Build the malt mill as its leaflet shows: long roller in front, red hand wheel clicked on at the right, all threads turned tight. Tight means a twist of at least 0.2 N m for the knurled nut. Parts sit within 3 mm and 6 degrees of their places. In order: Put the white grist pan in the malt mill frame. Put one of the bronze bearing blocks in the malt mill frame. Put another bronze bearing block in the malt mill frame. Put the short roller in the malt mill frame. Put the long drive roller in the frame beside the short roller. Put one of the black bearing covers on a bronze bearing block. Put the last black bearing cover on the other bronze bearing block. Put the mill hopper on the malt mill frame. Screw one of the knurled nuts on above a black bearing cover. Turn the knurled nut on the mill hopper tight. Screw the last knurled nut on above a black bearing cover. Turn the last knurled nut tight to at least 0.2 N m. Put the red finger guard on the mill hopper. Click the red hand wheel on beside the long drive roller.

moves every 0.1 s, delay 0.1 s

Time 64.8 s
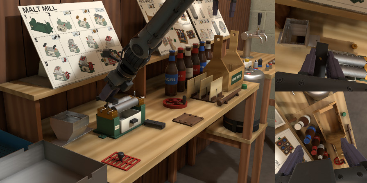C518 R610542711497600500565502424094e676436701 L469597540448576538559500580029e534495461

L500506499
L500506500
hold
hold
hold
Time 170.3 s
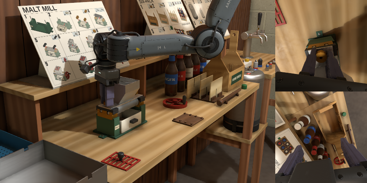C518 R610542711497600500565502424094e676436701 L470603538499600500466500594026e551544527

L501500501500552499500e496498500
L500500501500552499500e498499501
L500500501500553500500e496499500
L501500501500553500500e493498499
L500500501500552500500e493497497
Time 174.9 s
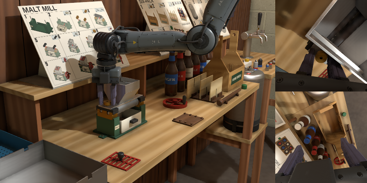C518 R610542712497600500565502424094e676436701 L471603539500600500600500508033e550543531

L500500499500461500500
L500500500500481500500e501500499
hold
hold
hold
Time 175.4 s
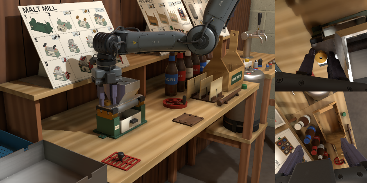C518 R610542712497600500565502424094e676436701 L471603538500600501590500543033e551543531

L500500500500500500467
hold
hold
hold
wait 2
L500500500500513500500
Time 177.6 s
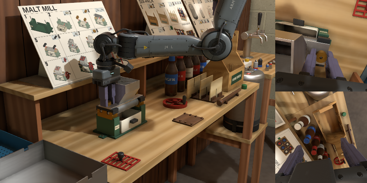C518 R610542711497600500565502424094e676436701 L471603538500600499426500433026e560547527

L500500501500552500500
L500500501500552500500
L500500501500552500500
L500500501500553500500
L500500501500553500500
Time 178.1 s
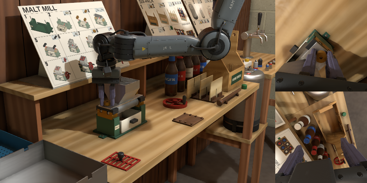C518 R610542711497600500565502424094e676436701 L471603538500600499404500527026e558546528

L500500501500552500500
L500500501500552500500
L500500501500553500500
L500500501500553500500
L500500501500552500500
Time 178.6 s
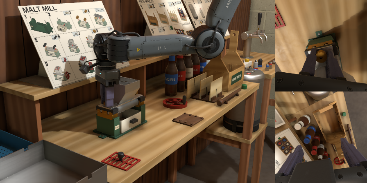C518 R610542711497600500565502424094e676436701 L471603538499600500471500596026e552544527

L500500501500541500500
L499499500500519499500e497498501
hold
hold
L499499501501500500500
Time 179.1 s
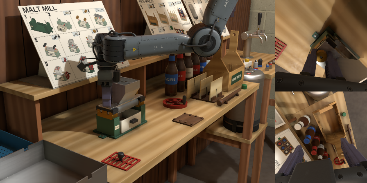C518 R610542711497600500565502424094e676436701 L471603538500600500508500600024e550543526

hold
hold
L499499501500516500500e499500500
L499499501500530500500e499500500
L499499501500523500500
hold
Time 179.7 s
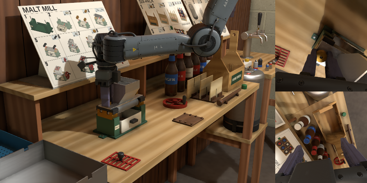C518 R610542711497600500565502424094e676436701 L471603538500600500534500594024e550543526

hold
L499499501501502500510
L499499501501502500509
hold
hold
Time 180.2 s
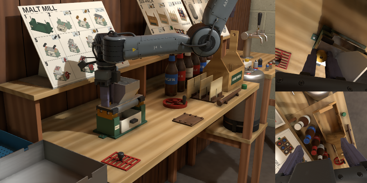C518 R610542711497600500565502424094e676436701 L471603538500600500536500593034e550543527

hold
L501501499500500500500
hold
hold
hold
L500494500500477500500
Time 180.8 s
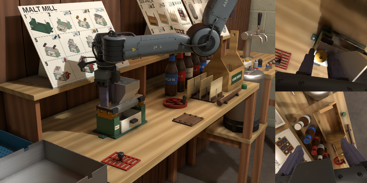C518 R610542711497600500565502424094e676436701 L471603538500600500536500593033e550543527

L500487499500456500505
L501483497500454501500
L501482490500464504500
L503492472500486511500
L506504455499506517500
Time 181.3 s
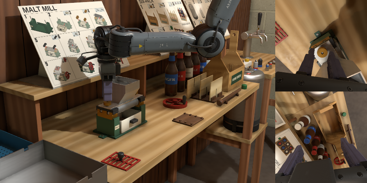C518 R610542712497600500565502424094e676436701 L471595535494600500473498596038e559546529

L509512448498515520500e546506431
L510516452499517520500e552495416
L512521456500518520500e553483415
L512523456500518521500e552476430
L513525457499518521500e547476452
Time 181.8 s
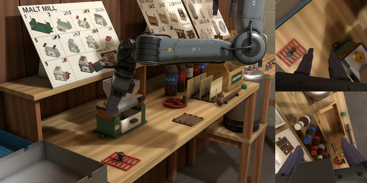C518 R610542711497600500565502424094e676436701 L475604509460591505501495600038e584542489

L513525458499517521500
L512521462499512515500
L511517468499506508500
L506510483
L503505495
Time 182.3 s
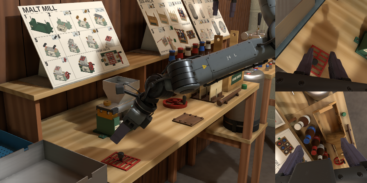C518 R610542711497600500565502424094e676436701 L481615489440579515523499597038e595535479

hold
hold
L501512499499501501500
L501524499
L501528501500501500500
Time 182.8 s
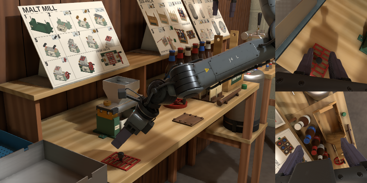C518 R610542711497600500565502424094e676436701 L482619489439578515524500597038e594535480

L500525501e487501498
L500515499
hold
hold
L500500500500500500462
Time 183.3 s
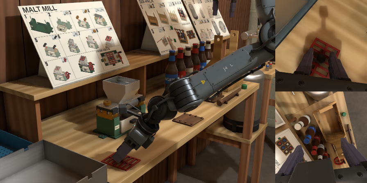C518 R610542711497600500565502424094e676436701 L482627489439578515525500597038e590536479

hold
hold
hold
hold
hold
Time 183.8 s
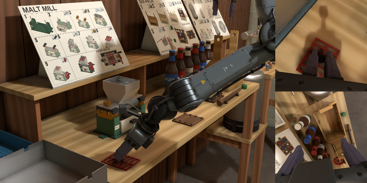C518 R610542711497600500565502424094e676436701 L482628489439578515525500597019e590536479

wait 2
L500487502
L499472506
L497462515
L495458524e511497498
L494457529e508499501
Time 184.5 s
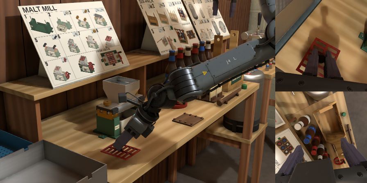C518 R610542711497600500565502424094e676436701 L481615494439578515525500597019e595533477

L494457531500501500500e503499500
L493458532e499500500
L494459533500501500500e495502501
L495461536500502500500e492504503
L495463538e489505505
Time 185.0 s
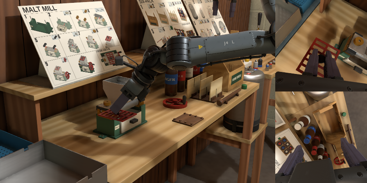C518 R610542712497600500565502424094e676436701 L478591511440578516526501597019e594534478

L496467540e486507508
L497470543500501500500e484510512
L500477547e484511515
L502483550501501500500e485511516
L504492551501501500500e486508512
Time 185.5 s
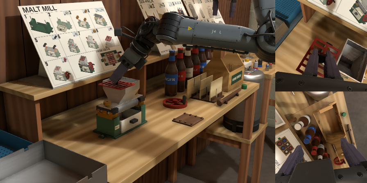C518 R610542711497600500565502424094e676436701 L478576535440578517528501596019e586539484

L505500550e483503505
L505509538e483497496
L504514523
L503511510
hold
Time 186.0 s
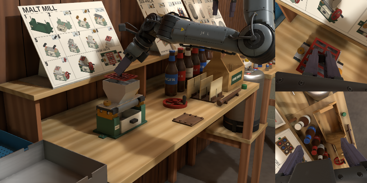C518 R610542711497600500565502424094e676436701 L480578555440578517528500596019e579538483

hold
hold
L499501499
L499503499
L500504500
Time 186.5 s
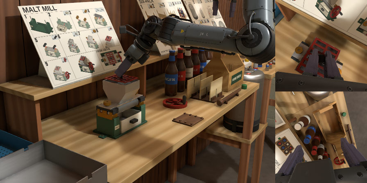C518 R610542712497600500565502424094e676436701 L480579555440578518528500596019e579538483

L500504500
L500504500
L500504500
L500503500
hold
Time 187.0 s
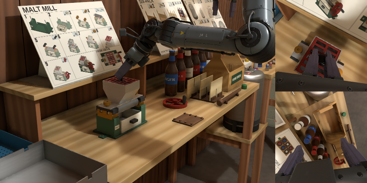C518 R610542711497600500565502424094e676436701 L480582555440578518528500596019e578538482

hold
hold
L500503500500500498500
L501506500501500498500
L501506500501500499500
L500504499
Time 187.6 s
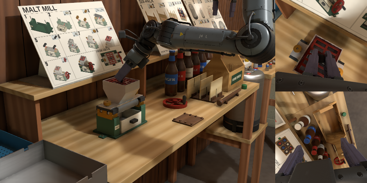C518 R610542712497600500565502424094e676436701 L480584555441579519529499596019e579539484

hold
hold
hold
L500501500500500499518
hold
hold
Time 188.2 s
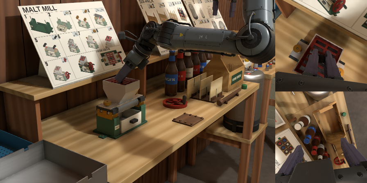C518 R610542712497600500565502424094e676436701 L480584555442579518529499596023e579539484

hold
hold
hold
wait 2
L507489499e508500500
L513478499500501500500e514501501
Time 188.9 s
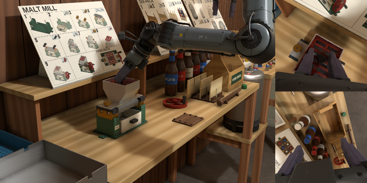C518 R610542712497600500565502424094e676436701 L481582555442579518528498596037e580539484

L518475511500509501500e515504507
L520477526501517501500
L526490537501521501500
L530504541501522501500e501500501
L533515541501523500500e500499499
